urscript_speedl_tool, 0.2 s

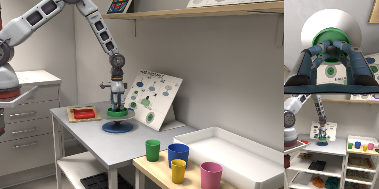R -126 413 1391, 0 100 0, -31 0 95, 7, tips 19 -12 146, 18 11 146, -18 10 146, -18 -12 146. Base. Camera 523, 0 24 97, 100 -1 0

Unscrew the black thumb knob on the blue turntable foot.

speedl(in_tool([0.001, 0.002, 0.000, 0.00, 0.01, -2.22]), a=5)
rq_move(255)
set_thumb([0.000, 0.000, 0.000])
set_index([0.000, 0.000, 0.000])
set_middle([0.000, 0.000, 0.000])
set_ring([0.000, 0.000, 0.000])
set_base([0.000, 0.000, 0.00])
